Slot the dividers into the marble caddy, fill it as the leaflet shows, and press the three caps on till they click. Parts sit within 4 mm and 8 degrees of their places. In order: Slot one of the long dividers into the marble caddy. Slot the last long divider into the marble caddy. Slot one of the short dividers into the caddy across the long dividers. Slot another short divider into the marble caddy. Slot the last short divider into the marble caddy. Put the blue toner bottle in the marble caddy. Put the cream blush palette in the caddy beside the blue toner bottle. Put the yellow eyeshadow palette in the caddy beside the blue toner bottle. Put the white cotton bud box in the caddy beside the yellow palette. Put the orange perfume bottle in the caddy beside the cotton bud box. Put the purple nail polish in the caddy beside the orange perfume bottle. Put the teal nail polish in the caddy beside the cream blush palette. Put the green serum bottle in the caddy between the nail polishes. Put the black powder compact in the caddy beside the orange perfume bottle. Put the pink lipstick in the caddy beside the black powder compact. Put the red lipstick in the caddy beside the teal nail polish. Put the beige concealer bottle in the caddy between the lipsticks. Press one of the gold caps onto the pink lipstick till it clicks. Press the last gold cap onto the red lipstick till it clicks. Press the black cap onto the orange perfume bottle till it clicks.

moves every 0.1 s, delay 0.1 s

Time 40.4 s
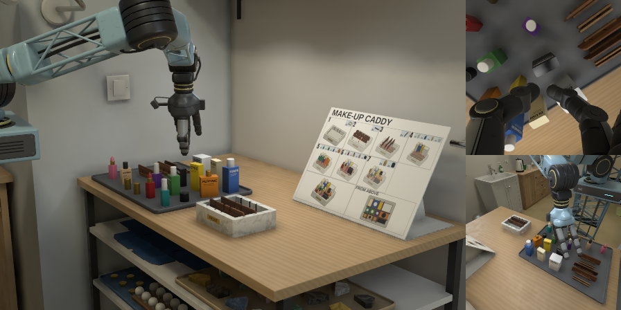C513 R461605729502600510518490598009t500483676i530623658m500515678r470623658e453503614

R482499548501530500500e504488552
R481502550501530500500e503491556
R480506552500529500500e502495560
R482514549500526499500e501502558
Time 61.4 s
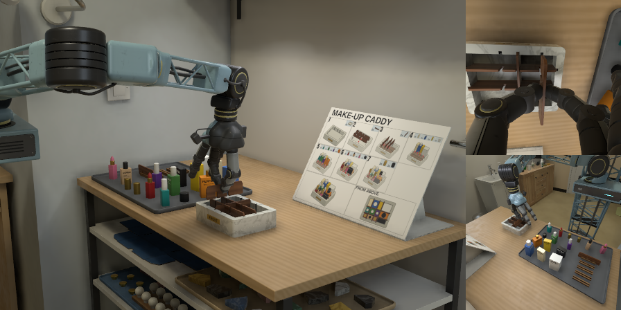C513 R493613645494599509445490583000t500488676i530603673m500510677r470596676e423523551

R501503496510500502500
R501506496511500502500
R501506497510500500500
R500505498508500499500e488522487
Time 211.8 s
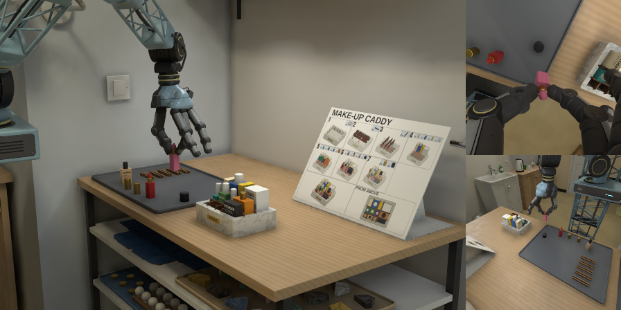C513 R463594668505600496581494442010t500481675i530594676m500514678r470602674e416473574

R540499450499507499500e487508477
R540500450499507499500e489510480
R539502452499506499500e492511482
R536507455499505499500e496513485
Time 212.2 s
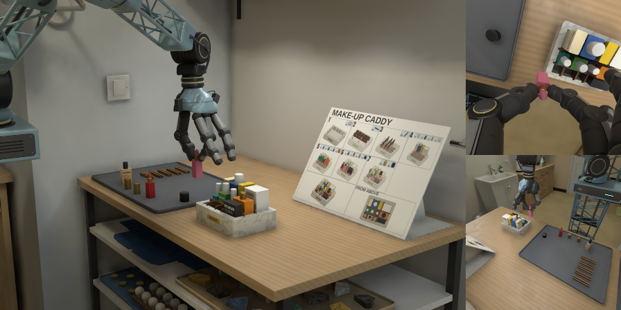C513 R480594645505600496574494433010t500481675i530594676m500514678r470602674e411478564

R531513462500504499500e500515488
R523519471500503499500e504515492
R515521482499502499500e507514495
R507519492
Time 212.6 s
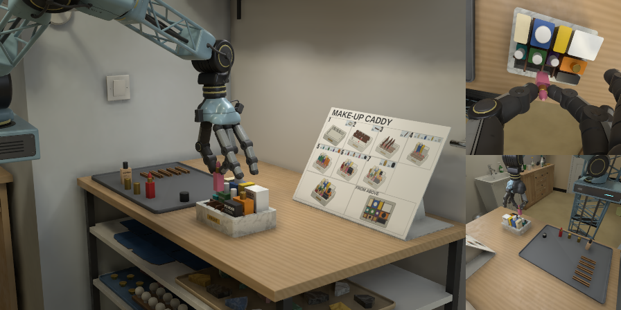C513 R492600630504600496570494429010t500481675i530594676m500514678r470602674e413485559

R502514499
hold
R500501501
hold
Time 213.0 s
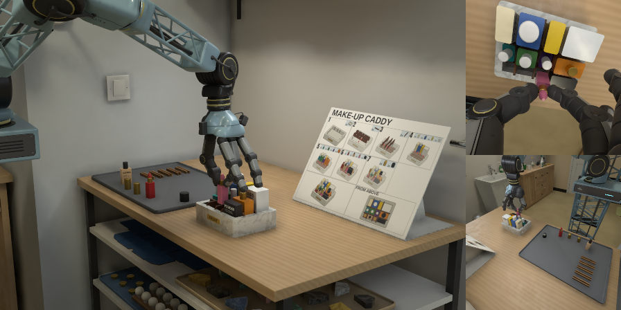C513 R493605629505600495570493429010t500481675i530594676m500514678r470602674e414487559

hold
R500500500
R501501500500499501500
R501503501500498502500
R501504501
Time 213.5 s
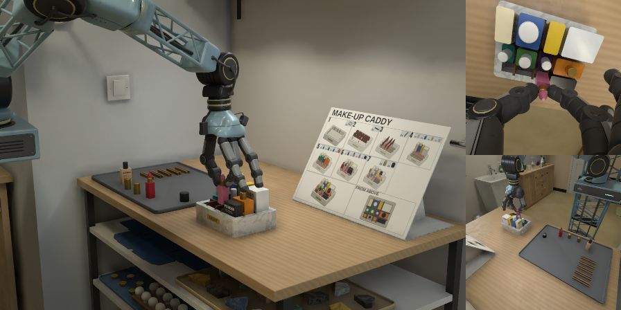C513 R494606629504600495571494430010t500481675i530594676m500514678r470602674e415488560

R500504500
R499504500
R500505500
R500505500
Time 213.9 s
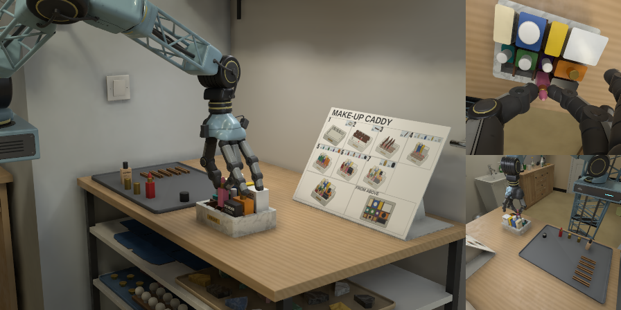C513 R494608629503600495572494431010t500481675i530594676m500514678r470602674e416489560

R500505500e502506498
R500505500
R500505500
R500504501
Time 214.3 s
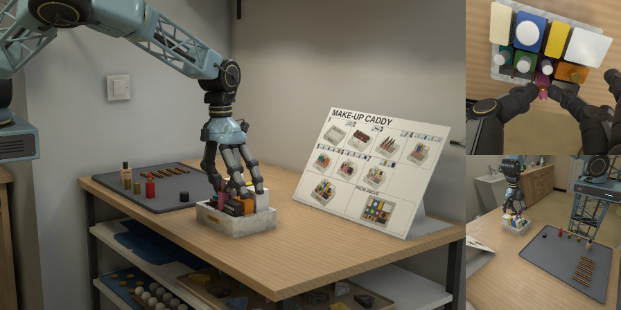C513 R494610629503600495572494430010t500481675i530594676m500514678r470602674e416491559

R500504501
R500505500
R500504500
hold
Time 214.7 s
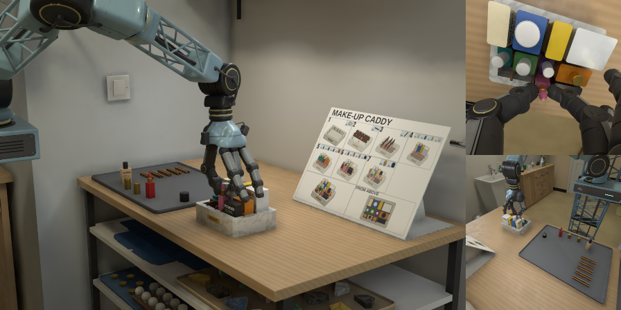C513 R494612629503600495572494430010t500481675i530594676m500514678r470602674e417491560

hold
R499500499m500489496r500506497
Rt500503499m500495498r500503498
R500500500t500499500m500501500r500499500
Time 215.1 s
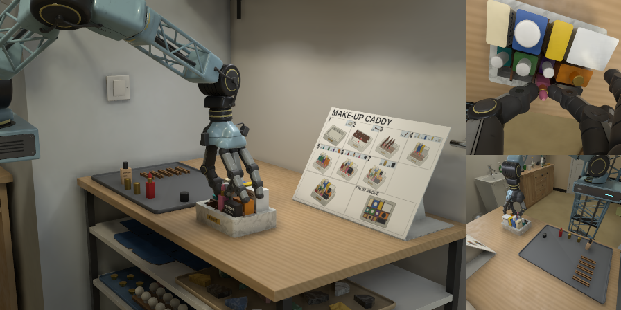C513 R494612629504600495572494430010t500481676i530594676m500515678r470604673e417491559

Rr500496502
Rt500499500r500495503
Rt500499500m500501500r500497502
Rt500498500i500506498m500503500r500502500
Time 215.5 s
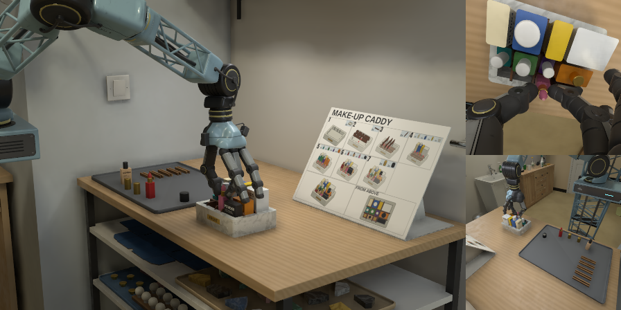C513 R494612629504600495572494430014t500480676i530594676m500517678r470600675e417491560

Rt500496500m500505500r500504498
Ri500509496r500509494
Rt500498500i500515491r500508495
Ri500516490m500501500r500513491
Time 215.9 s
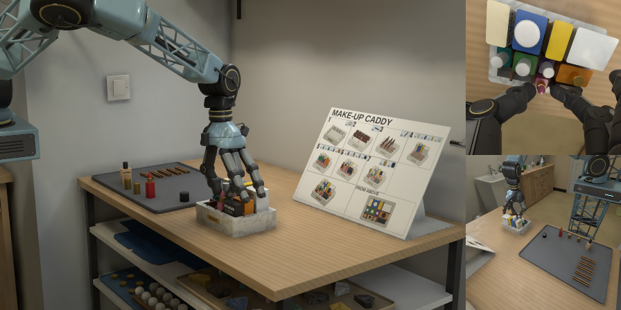C513 R494612629504600495572494430021t500476676i530608670m500521678r470606672e417491560

Ri500516489r500518486
Ri500512491r500514489
Ri500509493
Rr500509492
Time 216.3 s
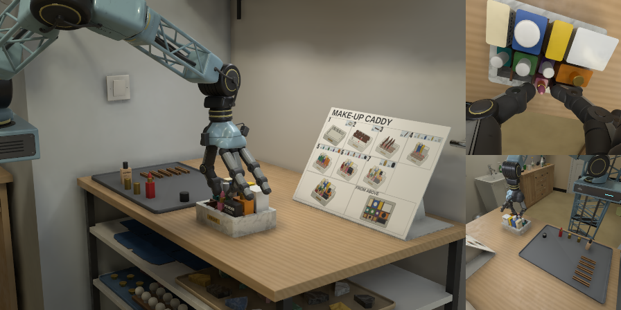C513 R494612629504600495572494430021t500476676i530623658m500521678r470618663e417491560

Rm500501500r500508493
R500494500t500499500i500501499r500505496
R499487500r500505496e495495498
R496478504500494500500m500501500r500502498e492492498
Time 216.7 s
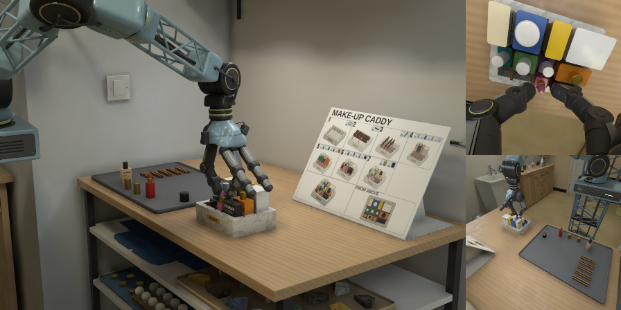C513 R494609629504600495572494430023t500476676i530624658m500522678r470624658e416490559

R492473509501486500500r500501499e490490498
R484475519500476500500i500502498r500501499e491490498
R475481528500467500500r500502498e494494499
R470490534500461501500e498500498
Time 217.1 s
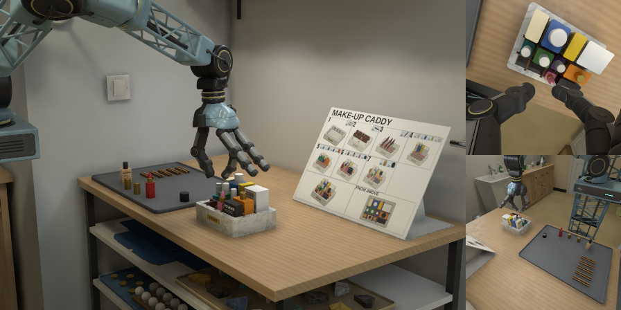C513 R485599638506600497594494466024t500476676i530623659m500523678r470623658e412486559

R470496534500459501500e502506498
R472501532501458500500e505510498
R474504530501458500500e507513497
R474505529501459501500e510516498
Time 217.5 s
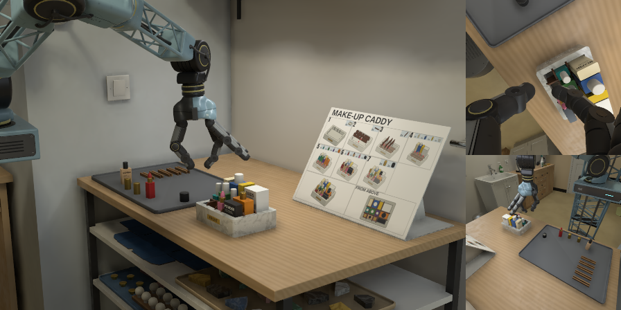C513 R475599651507600500597493521024t500476676i530623659m500523678r470623659e414489558

R475505529500459501500e512517500
R475504529501459500500e512516502
R475504528501459500500e512515503
R476504528501459501500e515517505
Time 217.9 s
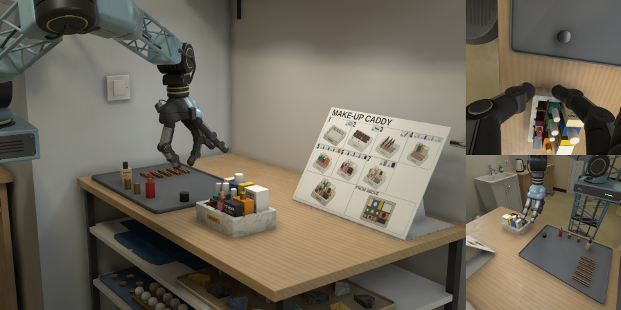C513 R464601664505600504566493575024t500476676i530623659m500523678r470623659e419496559

R476504529500459501500e518518508
R474505530500458501500e520516511
R472506532501458501500e522516516
R472507534501460501500e524515519
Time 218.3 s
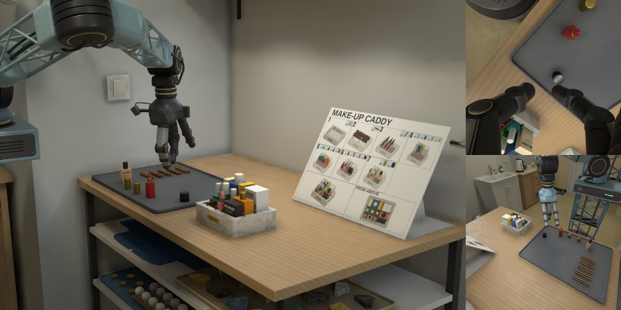C513 R452603677501600506508494599024t500476676i530623659m500523678r470623659e428503564

R471508534500462500500e526516524
R474510531500468500500e525515525
R478511526501476501500e521513523
R485512517501485501500e515512517
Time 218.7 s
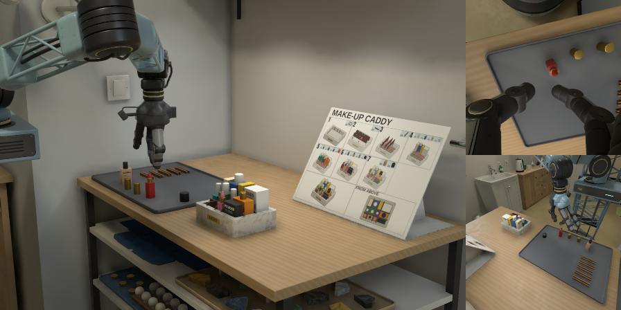C513 R441607691497600506460493591024t500476676i530623659m500523678r470623659e438509574

R492512509500492500500e510511510
R497508504500496500500e505507504
Re501502500
hold
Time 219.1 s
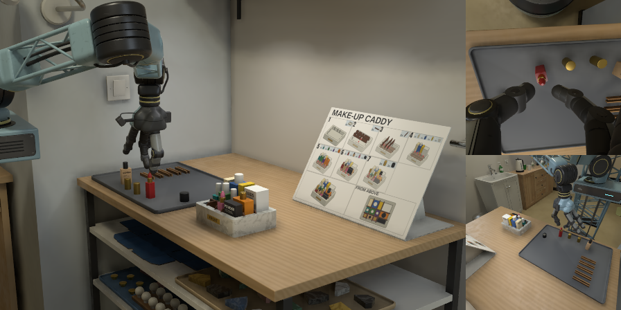C513 R439611693497600506452493588024t500476676i530623659m500523678r470623659e441512577

hold
R500503500500498500500
R499507499500495500500
R500512500
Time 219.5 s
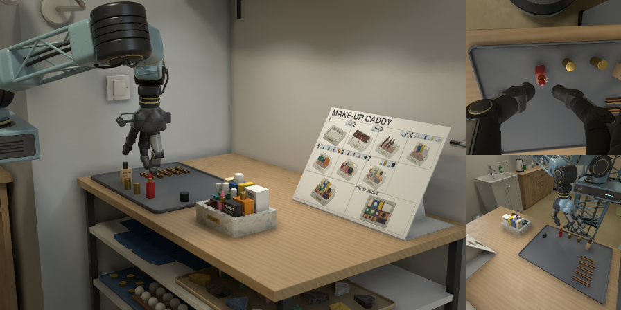C513 R439612693497600506449493586024t500476676i530623659m500523678r470623659e442513577

R500516500
R500516500e504511500
R500513500
R500510500
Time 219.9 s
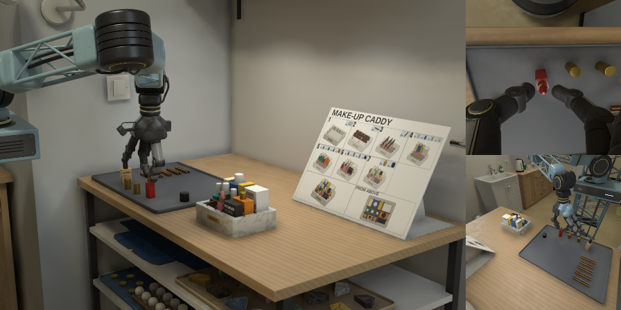C513 R439618693496600506449493586024t500476676i530623659m500523678r470623659e443517578

R500507500
hold
hold
hold
Rt500502500i500502498m500498500r500502498
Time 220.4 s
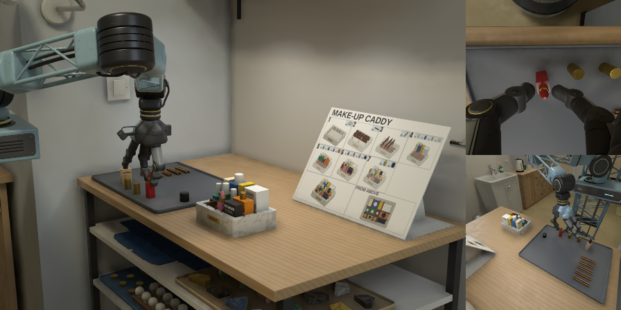C513 R439620693496600506449493586024t500476676i530623659m500523678r470623659e444517578

Rt500505500m500494500
hold
Rt500505500m500494500
Rt500505500m500494500
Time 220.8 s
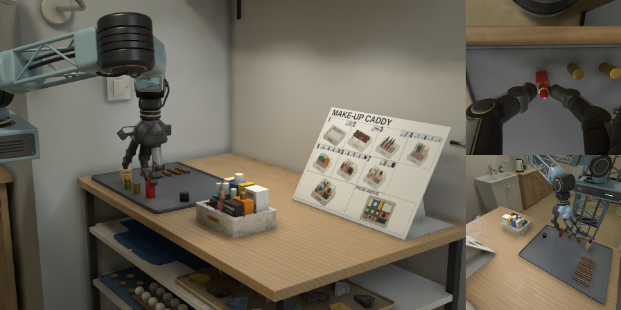C513 R439620693496600506449493586014t500480676i530622659m500517678r470622660e444517578

Rt500505500m500498500
Rt500502499m500496498
Rt500504498i500500499m500491496r500500499
Ri500498502r500498502
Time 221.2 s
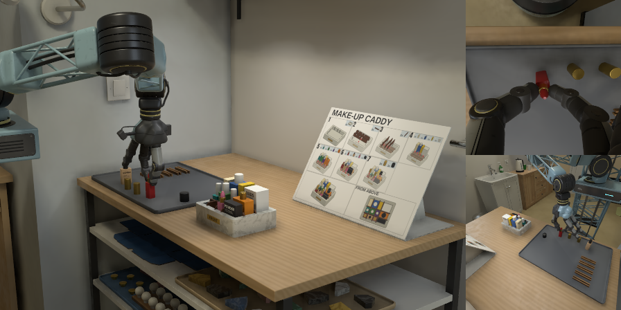C513 R439620693496600506449493586011t500481676i530621660m500516678r470621660e444517578

Rt500506498i500496503m500490497r500496503
Rt500507498i500496503m500489497r500497503
Ri500496503m500488496r500496503
Rt500508497i500497502m500487495r500497502
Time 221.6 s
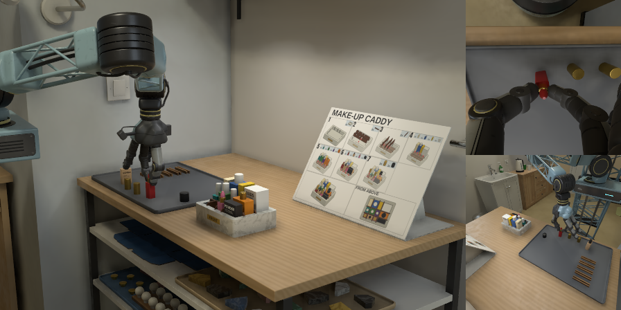C513 R439620693496600506449493586010t500482676i530612668m500515678r470614666e444517578

R500499500t500509496i500498501m500486494r500496503
R500493499i500499501r500494504
R503485497i500500499r500493504e494492492
R510480488500501500500t500509497i500502499r500496503e488491484
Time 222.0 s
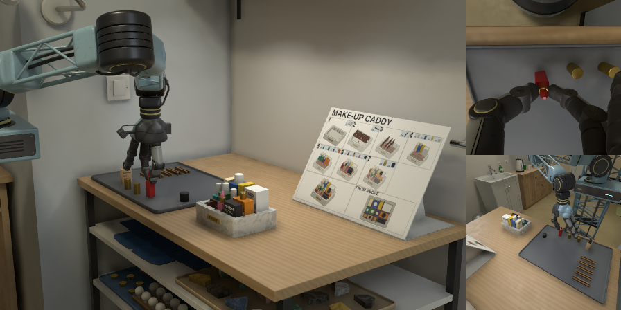C513 R439617693497600506449493586009t500482676i530607671m500515678r470608670e442516577

R519480478r500495503e482490476
R529481469500502500500i500502498r500495503e477491471
R535483462500503500500r500499500e473494467
R539485457500503500500e472496467
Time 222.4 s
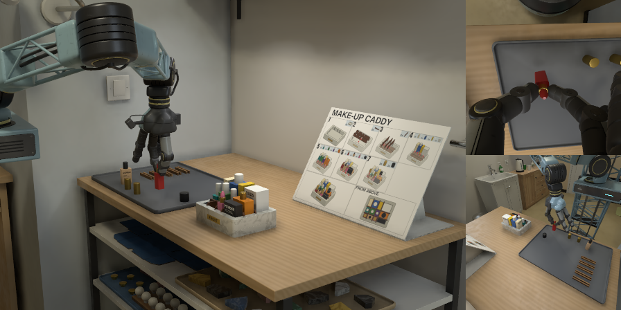C513 R451609680497600506451493587009t500482676i530604673m500515678r470599676e432512565

R541487455500504500500e473498470
R542488455500504500500e475498474
R541488455500503500500e478499479
R539490457499503500500e482501482
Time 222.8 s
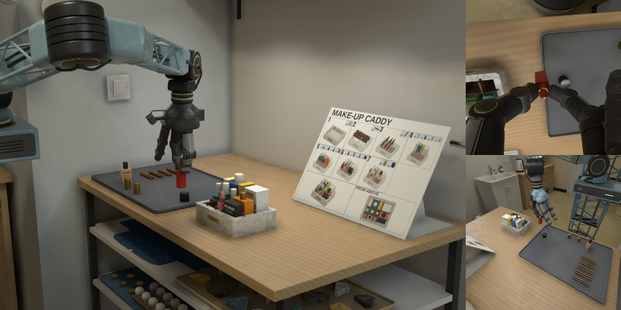C513 R471602657496600507456492590009t500482676i530602674m500515678r470601675e421512553

R536493461499503499500e487501488
R530498468499502499500e491502491
R523503475499502499500e495504494
R514508484
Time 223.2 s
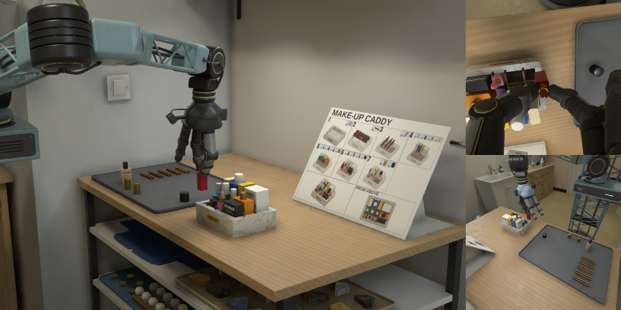C513 R483602644497600507459493591009t500482676i530602674m500515678r470601675e417514548

R507509493
R502506499
hold
R500500500
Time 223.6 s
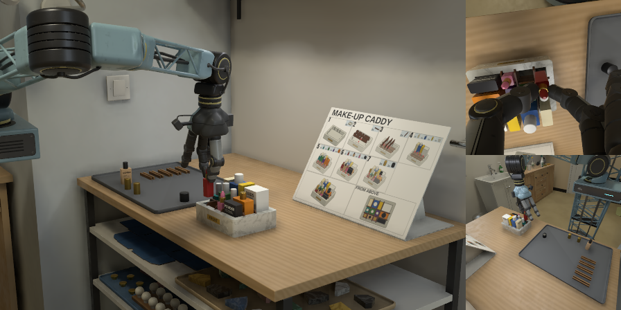C513 R484605643498600506459493591009t500482676i530602674m500515678r470601675e417515548

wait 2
R500501501
R500503501
R500504501
R500504500
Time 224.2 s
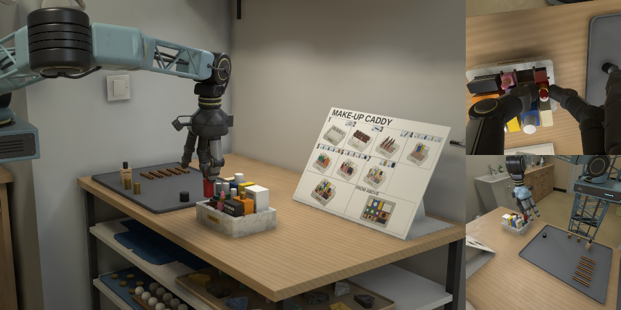C513 R484606643498600506459493591009t500482676i530602674m500515678r470601675e417515548

R500505500
R500505500
R500505500
R500505500
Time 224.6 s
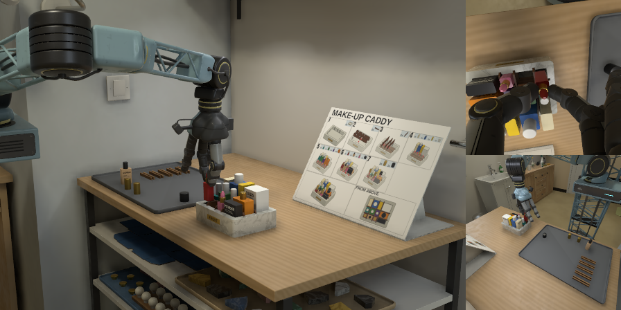C513 R484608643498600506459493591009t500482676i530602674m500515678r470601675e417516548

R500505500
R500505500e500507498
R500505500e500506498
R500505500
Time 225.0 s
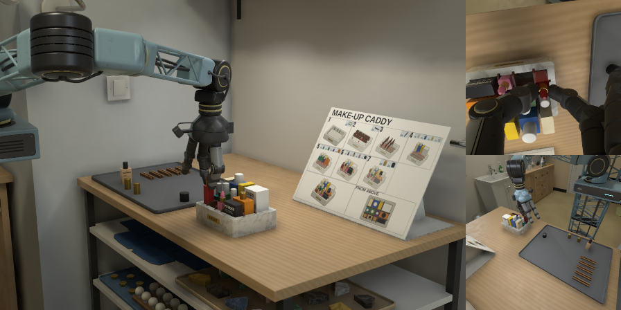C513 R484610643498600506459493591009t500482676i530602674m500515678r470601675e418518548

R500504500
R500505500
R500505500
R500505500
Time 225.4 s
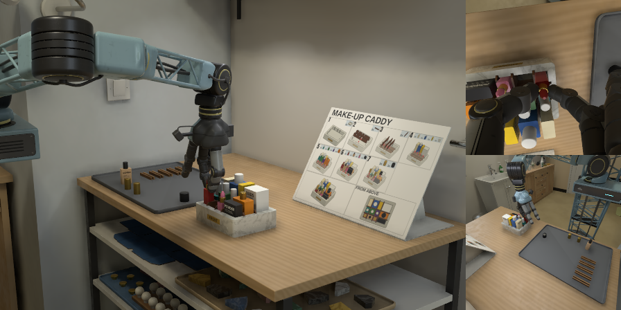C513 R484612643497600506459493591009t500482676i530602674m500515678r470601675e418519548

R500504500
R500504500
R500505500
R500505500
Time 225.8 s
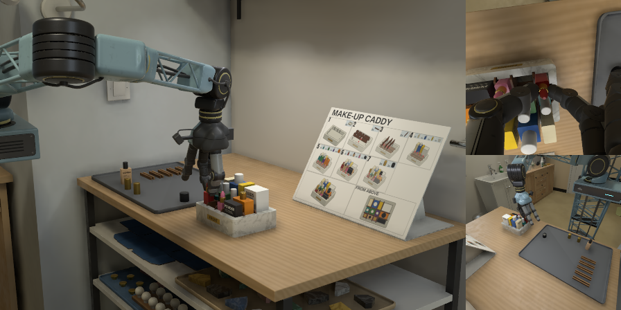C513 R484614643498600506459493591009t500482676i530602674m500515678r470601675e419520548

R500505500e500507498
R500505500e500507498
Re500503499
hold
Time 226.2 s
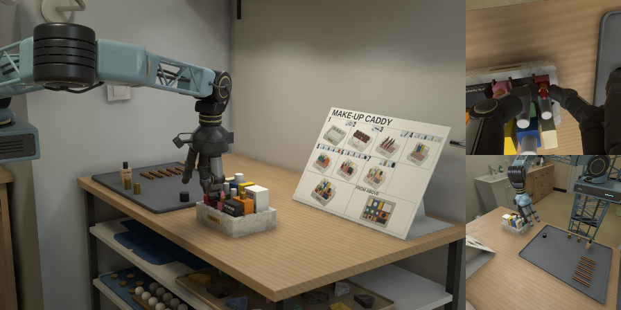C513 R484616643498600506459493591009t500482676i530602674m500515678r470601675e419522548

hold
Rt500507498i500505497m500489496r500506497
Rt500502499i500502499m500496499r500502499
Rt500499500i500501500m500501500r500499500
Ri500499500
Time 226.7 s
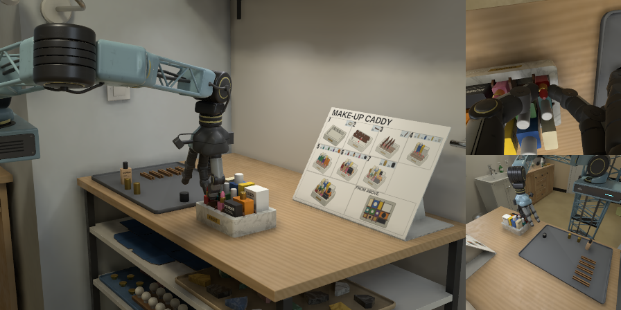C513 R484616643498600506459493591010t500482676i530603674m500515679r470604673e419522548

Rt500499500m500501500r500498501
Rt500499500i500498501r500497502
Rt500497500i500503499m500504500r500503499
Rt500495499i500509494m500506499r500512493
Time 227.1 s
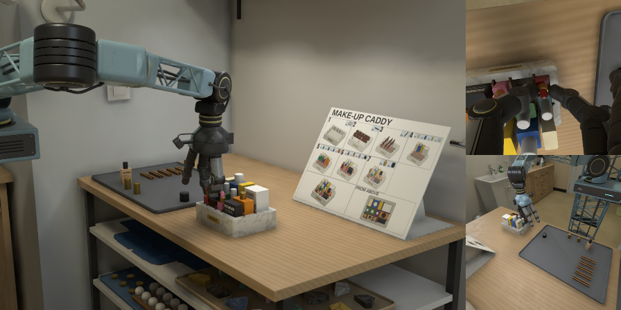C513 R484616643498600506459493591014t500480676i530602674m500517679r470601675e419522548

Ri500515490m500505499r500516489
Rt500498500i500516488m500502500r500511492
Ri500513490r500513490
Ri500510492r500511491
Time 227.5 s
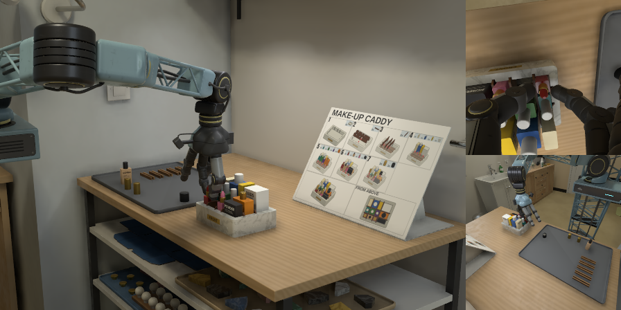C513 R484616643498600506459493591022t500476676i530618663m500522678r470612668e419522548

Rr500510492
Ri500504497r500505496
Rr500505496
R500499501t500499500m500501500r500505496
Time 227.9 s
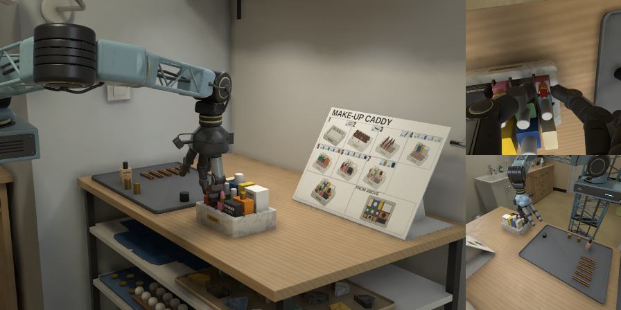C513 R484616643498600506459493591022t500476676i530624658m500522678r470619662e419522548

R499493501i500501499r500505495
R499484501
R497475503t500499500i500502498
R493471508500498500500e497485502
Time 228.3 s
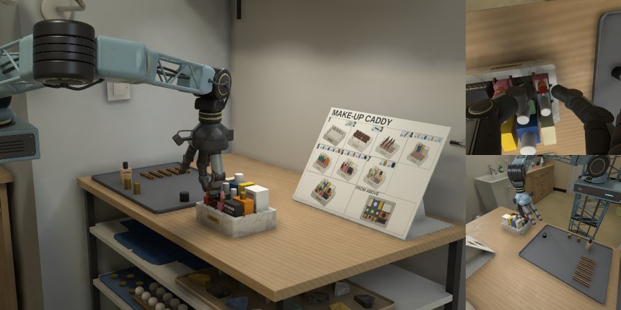C513 R484610644498600506459493591024t500475676i530623659m500522679r470624657e418517548

R482477522501494500500e502490505
R471486537501491501500e510494511
R465493545501488501500e516496516
R463498548501485501500e520500519
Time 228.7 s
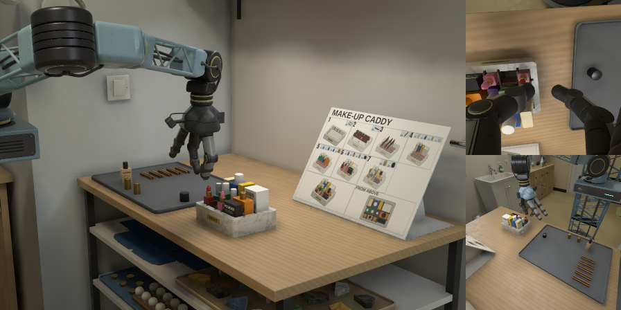C513 R475603655497600507450493587024t500475676i530623659m500522679r470625657e421514552

R462501548501484502500e523503521
R462503549502483502500e525505525
R463502549502482502500e527505529
R463502548502481502500e528506533
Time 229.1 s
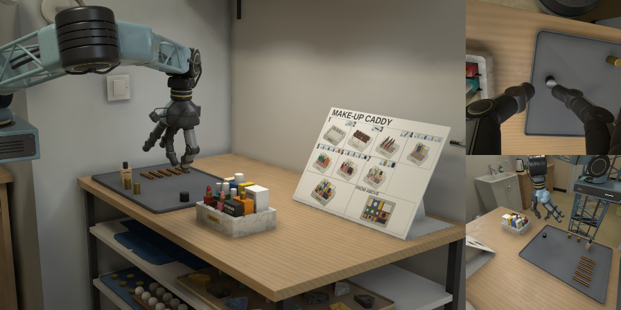C513 R458604676494600507431490571024t500475676i530623659m500522679r470625657e432514564

R462502548502481502500e529508537
R462502548502481502500e529508541
R462502548501481503500e530508546
R463503549501482503500e529509550
